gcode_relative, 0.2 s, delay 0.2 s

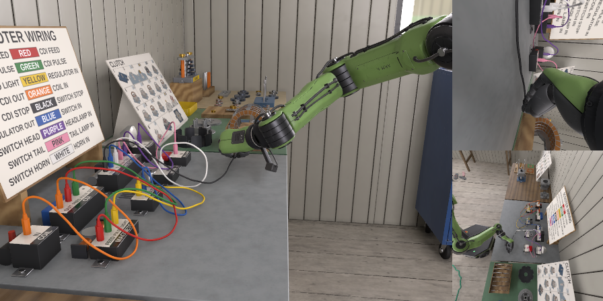R 308 -625 20, -47 -70 -54, 80 -59 8, 0, tips 14 36 124, 16 57 126, 6 44 69, -10 40 61. Base. Camera 882 338 358, -47 -84 -28, -87 49 0

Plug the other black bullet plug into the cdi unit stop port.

G91 G1 X0.5 Y0.8 Z12.5 A-1.3 B0.2 C-0.7 S0.0
M100 (index) -1.0 0.1 0.1
M100 (ring) 0.0 1.0 -0.6
